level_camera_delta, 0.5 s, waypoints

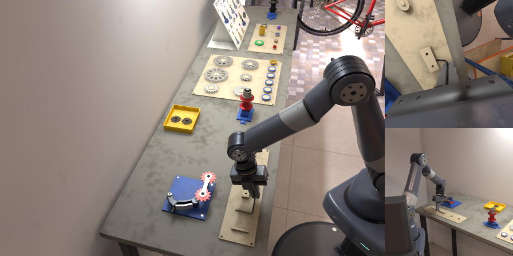R 172 886 631, 28 96 -8, 91 -30 -28, 3. Base. Camera 929, -3 67 74, 100 4 0

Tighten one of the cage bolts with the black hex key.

R489494503506499521497 B500500500
